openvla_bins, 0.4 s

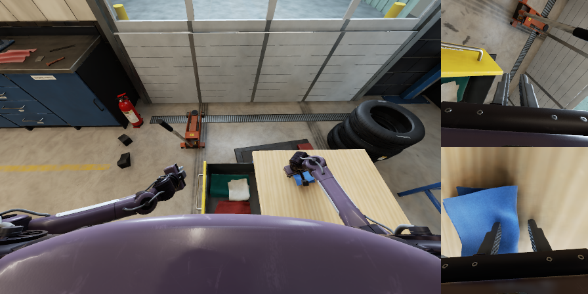R 415 154 841, 30 45 84, -93 34 15, 42. L -196 119 756, 6 -17 98, -37 -92 -14, 15. Base. Head 0 58. Camera 1618, 0 -53 -85

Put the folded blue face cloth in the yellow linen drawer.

128 130 131 128 128 128 87 128 128 128 128 128 128 35 128 128 128 128 128
